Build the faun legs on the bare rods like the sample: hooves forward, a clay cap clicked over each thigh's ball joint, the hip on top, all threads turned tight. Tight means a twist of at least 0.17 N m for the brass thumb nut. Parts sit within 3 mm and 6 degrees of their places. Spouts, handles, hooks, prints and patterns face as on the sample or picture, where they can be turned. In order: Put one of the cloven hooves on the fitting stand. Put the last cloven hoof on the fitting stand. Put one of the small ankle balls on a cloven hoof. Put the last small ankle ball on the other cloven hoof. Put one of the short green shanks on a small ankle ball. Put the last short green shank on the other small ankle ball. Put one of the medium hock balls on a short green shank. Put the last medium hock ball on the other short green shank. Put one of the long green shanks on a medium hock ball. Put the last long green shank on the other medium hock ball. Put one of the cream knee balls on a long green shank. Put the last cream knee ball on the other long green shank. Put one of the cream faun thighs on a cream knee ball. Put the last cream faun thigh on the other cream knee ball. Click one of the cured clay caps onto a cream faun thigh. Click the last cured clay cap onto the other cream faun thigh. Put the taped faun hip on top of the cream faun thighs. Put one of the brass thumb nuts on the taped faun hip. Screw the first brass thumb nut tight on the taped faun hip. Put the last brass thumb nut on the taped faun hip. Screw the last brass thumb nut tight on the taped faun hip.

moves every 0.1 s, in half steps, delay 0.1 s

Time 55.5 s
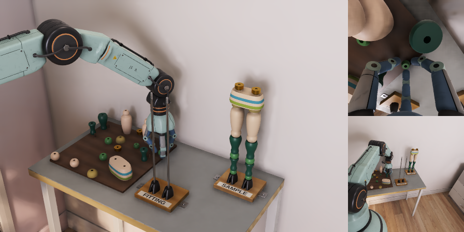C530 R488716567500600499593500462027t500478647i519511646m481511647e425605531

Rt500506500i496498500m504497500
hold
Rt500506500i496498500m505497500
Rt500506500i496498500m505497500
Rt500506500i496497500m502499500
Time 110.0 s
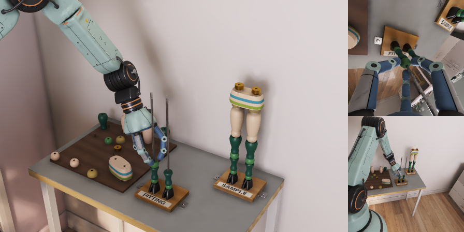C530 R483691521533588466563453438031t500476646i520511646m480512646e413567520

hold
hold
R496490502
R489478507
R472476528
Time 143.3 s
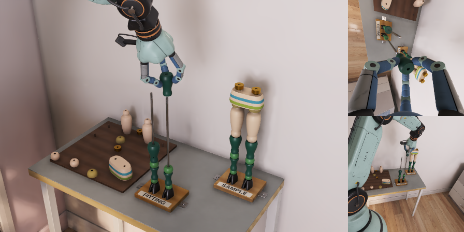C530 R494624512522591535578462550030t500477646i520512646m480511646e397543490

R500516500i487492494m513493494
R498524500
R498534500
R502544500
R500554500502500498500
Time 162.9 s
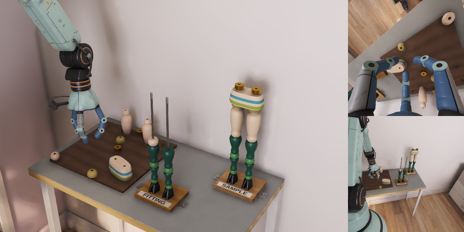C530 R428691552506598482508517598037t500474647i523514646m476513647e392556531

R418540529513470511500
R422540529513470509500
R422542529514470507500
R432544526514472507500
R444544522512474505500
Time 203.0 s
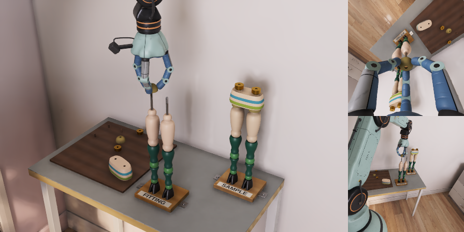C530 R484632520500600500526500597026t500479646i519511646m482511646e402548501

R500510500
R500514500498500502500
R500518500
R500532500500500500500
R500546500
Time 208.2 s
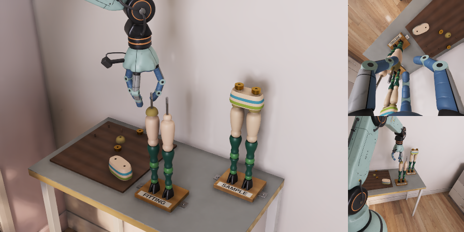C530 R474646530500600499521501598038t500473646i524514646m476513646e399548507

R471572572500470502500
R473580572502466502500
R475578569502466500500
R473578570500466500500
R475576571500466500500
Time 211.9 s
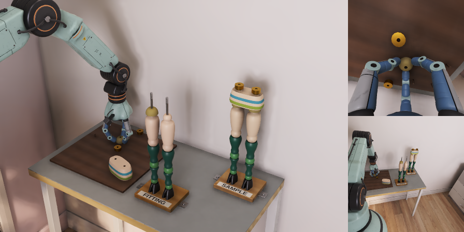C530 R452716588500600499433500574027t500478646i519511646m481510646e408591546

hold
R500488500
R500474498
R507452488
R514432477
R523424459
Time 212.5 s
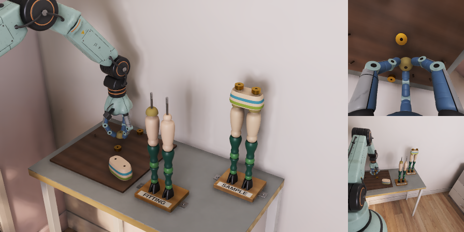C530 R454705586500600500432500574027t500478646i518511646m481510646e407583543

R532424446
R534422440
R534424438500498500500
R534424438
R536424440
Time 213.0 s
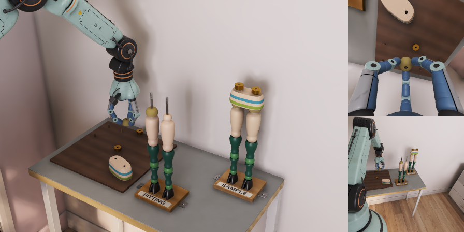C530 R462684570500600500432500573027t500478646i518511646m481510646e407568530

R534424440498498502500
R534424440
R534424440
R534424440
R534424440500498500500
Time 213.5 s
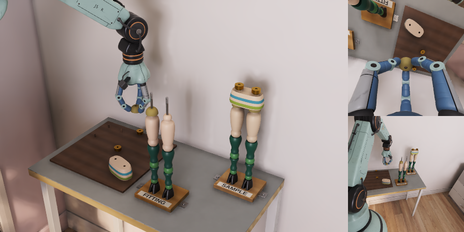C530 R472663553500600500431500573027t500478646i518511646m481510646e405557518

R534424440
R534422440
R532424440
R534426440498498500500
R536428438
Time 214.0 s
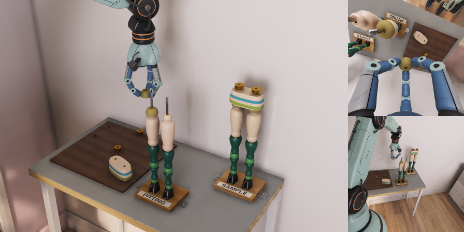C530 R481642536500600500430500572027t500478646i518511646m481510646e403552508

R539438432
R543452427500498500500
R543474425
R539492428
R527502450
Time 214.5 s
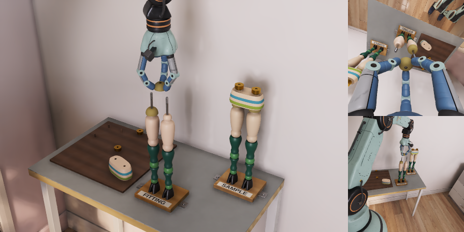C530 R492631517499600501429499571027t500478646i518511646m481510646e408553500

R518506469
R509504487
hold
hold
Ri492494496m510496495
R500502500
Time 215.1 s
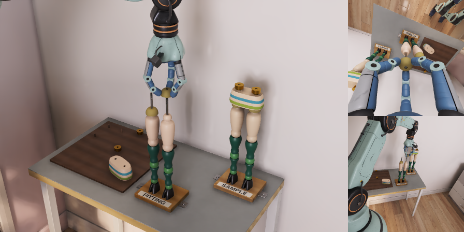C530 R494632513500600500429499571027t500478646i518511646m481510646e410554499

R500506500
R498508500498500498500
R498510502
R498512502
R500518500
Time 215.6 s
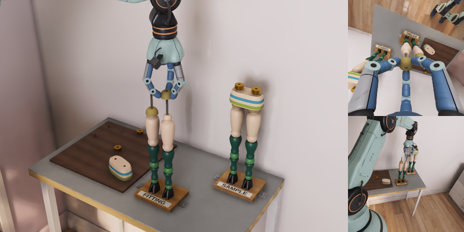C530 R494634513501600499429501571027t500478646i519510646m482511646e409554499

R500524500t500507497i490495496
R500538500m508495497
R500548500
R500548500
R500540500
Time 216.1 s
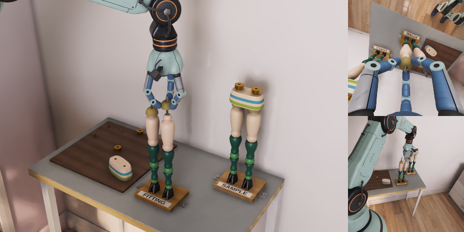C530 R494643513500600499429501571027t500478646i519510646m481510646e412556500

R500528500m510495496
R500520500
hold
hold
R500508500t500509496i488493494m512493494
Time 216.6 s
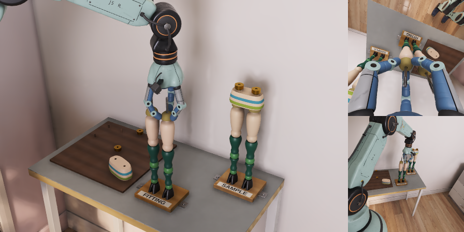C530 R494649513501600499429501571027t500478646i519510646m481510646e413557500

R500514500t500515493i481489489m519489489
R500520500t500516492i479488488m521488488
R500526500
R500530500t500516493
R500530500
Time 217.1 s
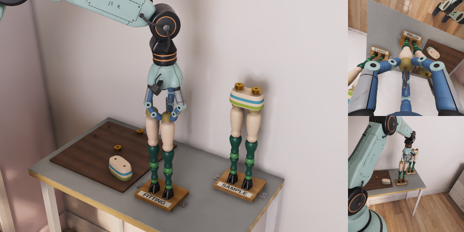C530 R494650513502600500429501571026t500478645i518510645m482510645e413558500

R500524500
R500516500
R500508500
R500498500
R500492500
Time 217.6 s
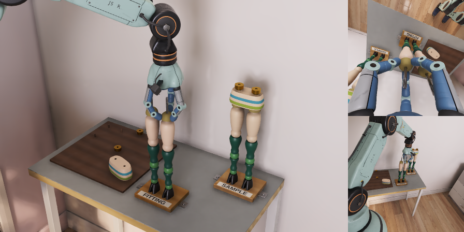C530 R494650513501600499429501571025t500479645i518510645m482510645e413557500

R502490500
R500490500
hold
hold
hold
R500504500
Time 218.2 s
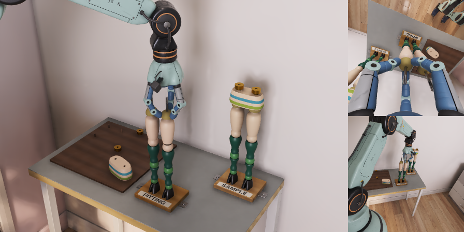C530 R494648513501600499429501571025t500479645i518510645m482510645e412557500

R500510500t500512495i484491492m516491492
Rt500504499i494497498m506497498
Rt500499500i501500500m499500500
Rt500497500i503501500m498501500
Rm498501499
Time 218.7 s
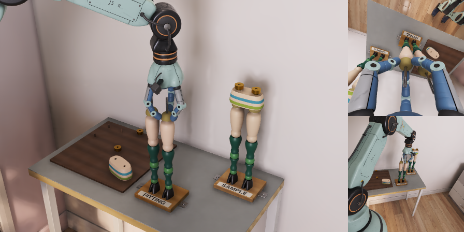C530 R494649513501600499429501571030t500476646i520511646m480511646e413557500

hold
Ri501501500m498501500
Rt500498500i502502500m498502501
Rm498502501
Rt500498501i502501501
Ri501501501
hold
Rm499501500
R500498500
R500488500
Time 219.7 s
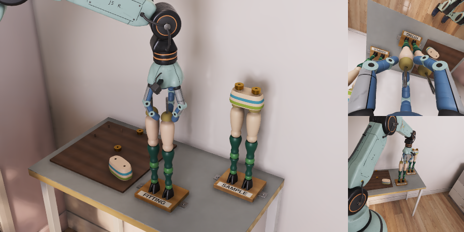C530 R494649513501600499429501571038t500473647i524514647m476514646e413557500

R504476496
R524474475
R541478459
R532478464500510500500
R509472481500520500500t500494500i505503500m495503500
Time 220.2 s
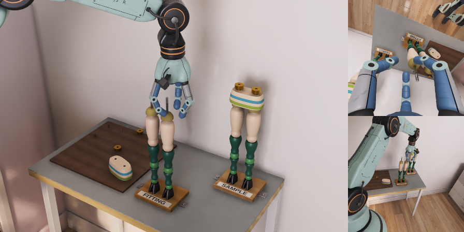C530 R500643506500600500432501573038t500473647i523514647m476514646e415560497

R478468507500528500500t500482500i515509500m485509500
R454472529500534500500
R447482537500534500500
R449494537500536500500m496502500
R453506537500536502500i502501500
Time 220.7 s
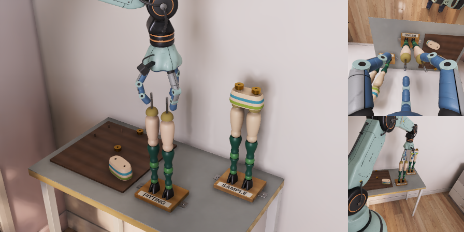C530 R489637513501600499457501590072t500455647i538522647m462522646e406551499

R458518535500536502500
R460530535500536500500
R460538533502536500500
R464548532502536500500
R468558532500538500500
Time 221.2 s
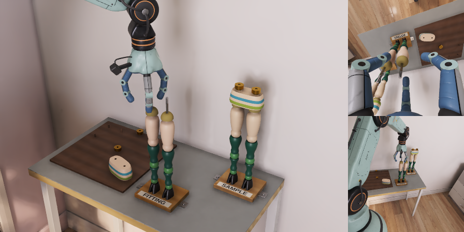C530 R478646522500600499491501600073t500455647i539523647m461522646e401548503

R470566532500536502500
R470572532502536502500
R470576532502536500500
R470572530500536500500
R470572532500536500500
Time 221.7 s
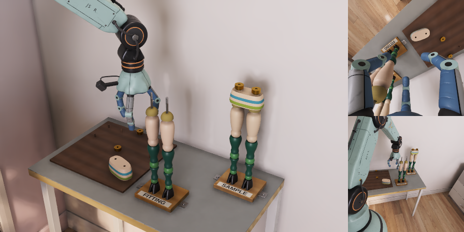C530 R470666531500600499526501596073t500455647i539523647m461522646e403552509

R470574532500536500500
R470574532502538500500
R470576530502538500500
R474576526500536500500
R476578525500536500500
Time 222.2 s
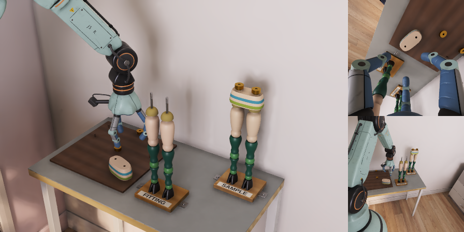C530 R462687539499600499558501581073t500455647i539523647m461522646e408560517

R478576523500536500500
R481570517502532500500
R489554511502524500500
R494536506500516500500
R496516502500508500500
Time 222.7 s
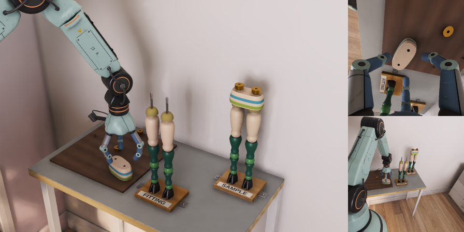C530 R458703544499600499578501563073t500455647i539523647m461522646e413569522

hold
hold
R502508500500498498500
R502518500
R500530500
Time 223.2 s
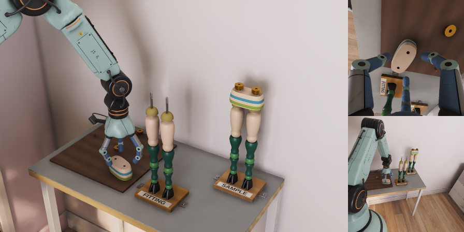C530 R458706544500600499578501563073t500455647i539523647m461522646e414571523

R500536500
R500530500
R500520500
hold
hold
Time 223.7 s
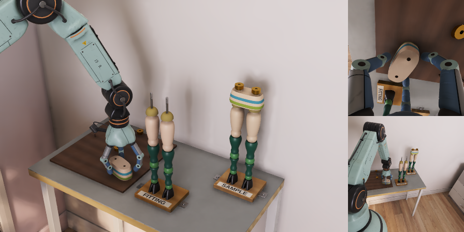C530 R458712544500600499578501563073t500455647i539523647m461522646e417576524

hold
Rt500505500i496497500m504498500
hold
Rt500505500i495497500m504498500
Rt500506500i495497500m504497500
Rt500506500i495497500m504497500
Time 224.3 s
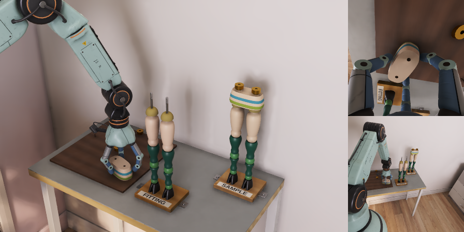C530 R458712544500600500578501563064t500460647i535520647m465520647e417576524

Rt500501500i495497500m504497500
Rt500504499i496498499m503498499
Rt500511497i489493496m511494497
Rt500518495i482489493m518490494
Rt500519494i481487492m519488493
Rt500519494i484486493m515487494
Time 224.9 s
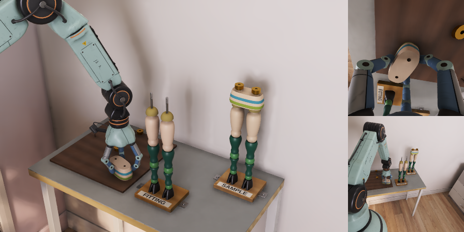C530 R458712544500600500578501563052t500463647i527519645m473519645e417576524

Ri489486495m511486495
Rt500518494i491486495
Rm510485494
hold
R500494500i492486496m509485495
R500482500
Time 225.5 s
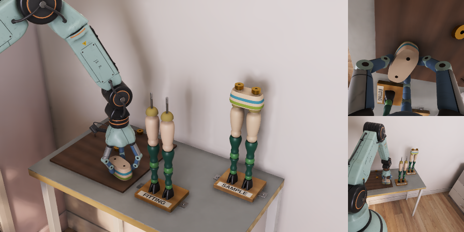C530 R458712544500600500578501563049t500462647i524517645m474517645e416575524

R504458496i493486496m508485495
R507432492500498500500
R511410489500496500500
R517402483500492500500i494486496m507485495
R521398479500492500500
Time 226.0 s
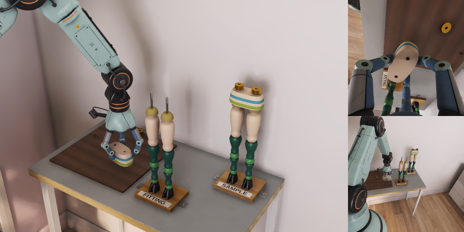C530 R460692541500600500576500565049t500461647i524516645m474516645e410563518

R521396481500492500500i495485496
R521394481500492500500
R521396479500492502500t500521494i496486496m506485496
R521396479500490502500
R521398481498490500500
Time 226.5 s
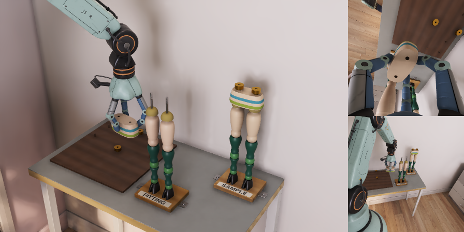C530 R466664536500600501570500571050t500461647i525515645m474516645e401550510

R519396481498492500500i497486497m505485496
R517398481500492500500
R517396483500492500500
R517396485500492500500
R529410480500490500500
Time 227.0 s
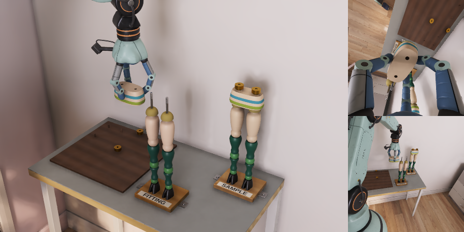C530 R471635531500600501564499577050t500461647i525515645m474516645e393543504

R554438471500490500500
R573472461500492500500
R573502453498492500500
R559514456498494500500
R538512468500496500500
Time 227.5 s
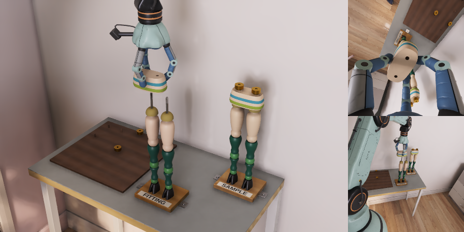C530 R488628520500600500557500582050t500461647i525515645m474516645e404550501

R519506483
hold
R502500500
hold
hold
R502502500500502502500
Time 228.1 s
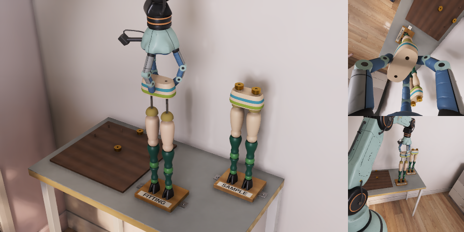C530 R490629518500600500557500582050t500461647i525515645m474516645e406552501

R502508502500504502500
R502512502500504502500
R500514502
R500520500
R500526500
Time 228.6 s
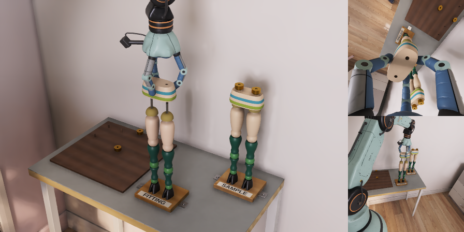C530 R491632518498600500559501581050t500461647i525515645m474516645e408553501

R500530500
R500532500
R500532500
R500530500
R500524500
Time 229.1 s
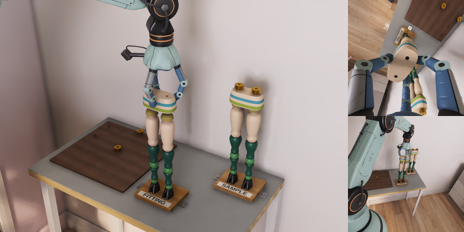C530 R491641518498600500559501581050t500461647i525515645m474516645e410555502

R500518500
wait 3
R500500500t500511497i497495498m503494498
Rt500501500i499500500m501500500
Rt500498500i502501500m498501500
Rt500496500i504501500m496501500
